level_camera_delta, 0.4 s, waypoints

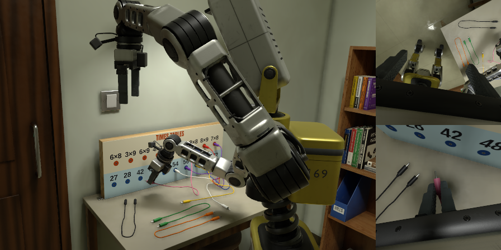R -139 586 1300, -42 88 20, 43 0 91, 11. L -151 145 864, 0 100 0, 9 0 100, 110. Base. Camera 668, 1 25 97, 100 -3 0

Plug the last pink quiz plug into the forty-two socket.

R483502512500554500490 L500500500 B500500500
